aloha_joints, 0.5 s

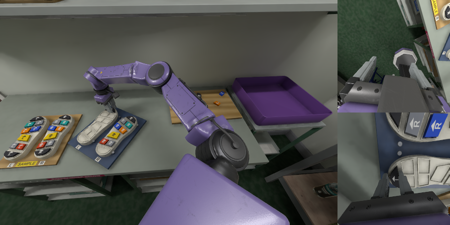R joints 106 26 53 53 93 90 152, 654 -271 896, 0 0 -100, -34 94 0, 28. L joints 152 52 44 92 -15 -121 69, 485 332 1130, 0 0 -100, 0 -100 0, 94. Torso joints 702. Base. Head -54 48. Camera 97 -64 1416, 39 -54 -75, -81 -59 0
[2.650, 0.909, 0.775, 1.605, -0.268, -2.104, 1.198, 1.00, 1.844, 0.455, 0.922, 0.932, 1.630, 1.576, 2.655, 0.30, 0.702, 0.000, 0.000, 0.000, -0.944, 0.842]

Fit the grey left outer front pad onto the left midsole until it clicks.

[2.652, 0.911, 0.775, 1.609, -0.269, -2.103, 1.200, 1.00, 1.924, 0.500, 0.909, 1.011, 1.617, 1.620, 2.655, 0.30, 0.703, 0.000, 0.000, 0.000, -0.943, 0.842]
